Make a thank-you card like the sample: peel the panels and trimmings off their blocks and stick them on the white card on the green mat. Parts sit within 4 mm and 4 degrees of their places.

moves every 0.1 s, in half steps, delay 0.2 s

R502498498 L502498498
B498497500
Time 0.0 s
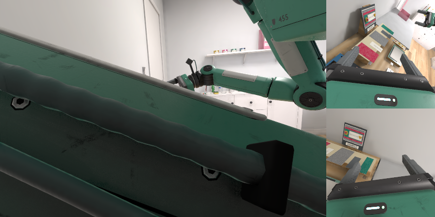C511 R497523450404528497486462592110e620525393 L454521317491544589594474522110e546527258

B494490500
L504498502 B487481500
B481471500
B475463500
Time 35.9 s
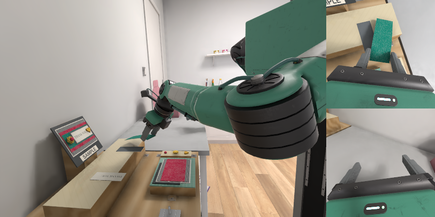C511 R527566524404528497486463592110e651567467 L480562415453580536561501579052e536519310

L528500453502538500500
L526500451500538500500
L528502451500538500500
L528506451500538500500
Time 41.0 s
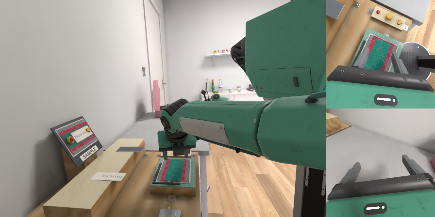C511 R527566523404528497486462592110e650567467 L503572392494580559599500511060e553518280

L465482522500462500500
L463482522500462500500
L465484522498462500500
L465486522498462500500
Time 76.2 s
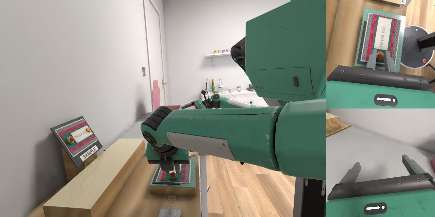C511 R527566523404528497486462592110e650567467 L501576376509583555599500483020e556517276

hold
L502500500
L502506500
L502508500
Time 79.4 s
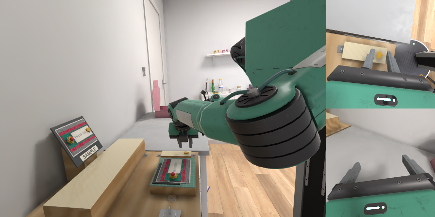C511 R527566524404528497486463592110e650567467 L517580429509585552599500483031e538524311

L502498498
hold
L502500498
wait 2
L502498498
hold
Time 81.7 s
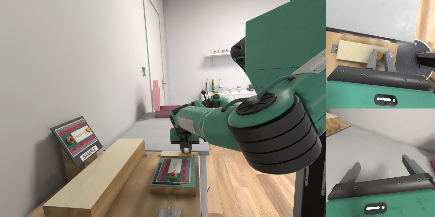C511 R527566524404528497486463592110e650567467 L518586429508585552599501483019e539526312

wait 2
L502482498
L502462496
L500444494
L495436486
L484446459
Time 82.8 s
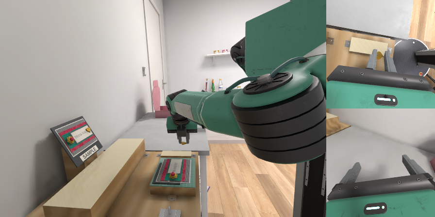C511 R527566524404528497486463592110e650567467 L514571421508585552599501483019e538518304

L469516431
L484526457
L493532480
L500528494
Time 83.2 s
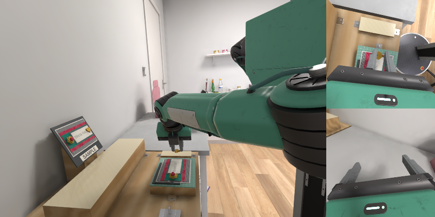C511 R527566523404528497486462592110e650567467 L506572403509585552599500483019e544517293

L502522498
L502510500
hold
hold
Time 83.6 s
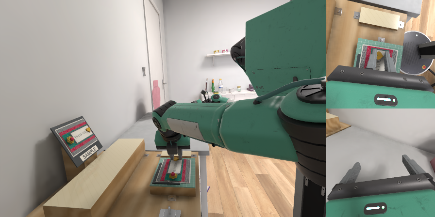C511 R527566523404528497486462592110e650567467 L505579400509585552599500483019e545520292

L502498500
L502498500500500500509
hold
hold
hold
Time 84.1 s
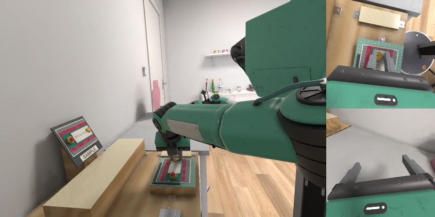C511 R527566523404528497486462592110e650567467 L505579401509585552599500483026e545520292

hold
L502490502
L502482502500500500472
L502486502
hold
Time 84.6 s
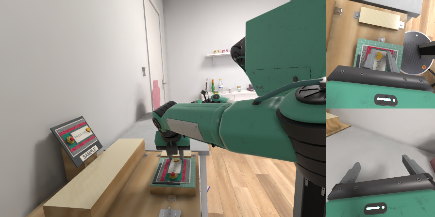C511 R527566523404528497486462592110e650567467 L505578401509585552599500483028e545520292

hold
hold
L502502500
L502504500
L502506500
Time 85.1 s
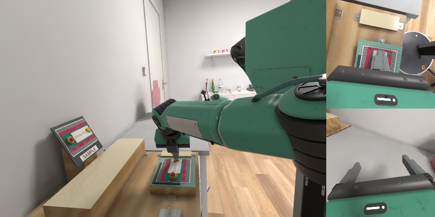C511 R527566523404528497486462592110e650567467 L505577401509585552599500483000e545519292

L502506498
hold
hold
hold
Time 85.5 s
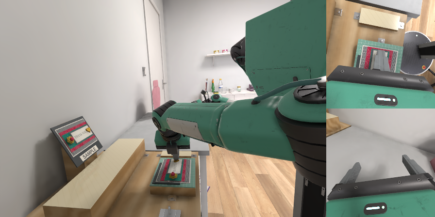C511 R527566523404528497486462592110e650567467 L505578401509585552599500483000e545520292

L502502500
hold
hold
L502504500
hold
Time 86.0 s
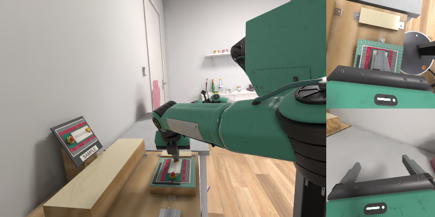C511 R528566523404528497486462592110e650567467 L505578401509585552599500484000e545520292

hold
L502488498
L502468498500500500537
L502442492
L505426484500500502540
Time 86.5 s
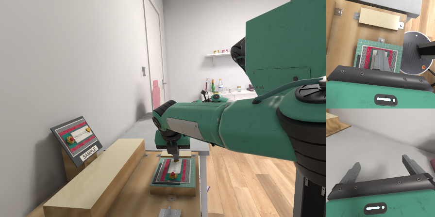C511 R527566523404528497486462592110e650567467 L505577401509585552599500483000e545520292

L505412474500500502540
L508408466500500500540
L506416462500502500538
L506430466500502500525
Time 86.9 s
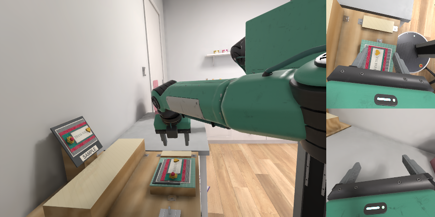C511 R527566523404528497486462592110e650567467 L506561397508585552599501484076e545513288

L505448474
L505466482
L502484490
L502494498
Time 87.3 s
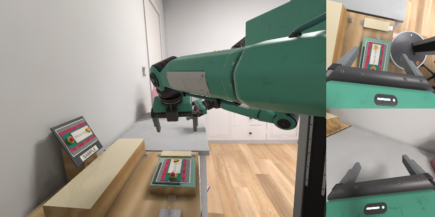C511 R528566523404528497486462592110e650567467 L507547391508585552599501483110e547505281

hold
hold
hold
hold
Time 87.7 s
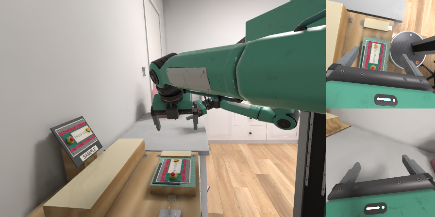C511 R527566523404528497486462592110e650567467 L507546390509585552599500483110e547504280

hold
hold
hold
hold
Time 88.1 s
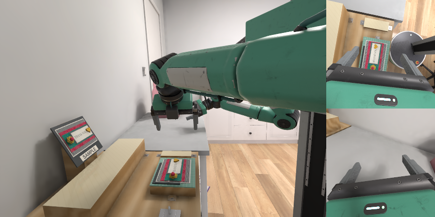C511 R527566523404528497486462592110e650567467 L507546390509585552599500483110e547504281

done
